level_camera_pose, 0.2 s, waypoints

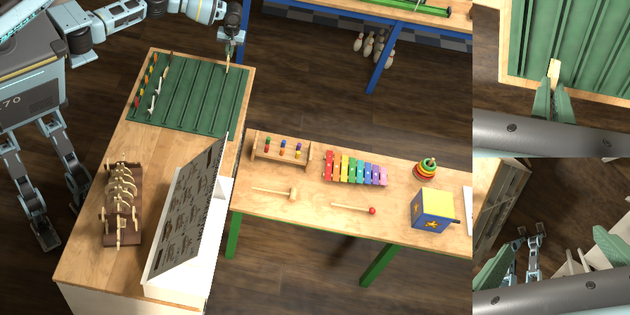R -680 1194 657, 0 100 0, -79 0 -61, 110. L 104 1433 1576, 0 100 0, -98 0 18, 5. Base. Camera 1567, 8 81 58, 100 -9 0
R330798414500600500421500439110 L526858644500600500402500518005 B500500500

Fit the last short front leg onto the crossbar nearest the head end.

L522855638500600500401500516000
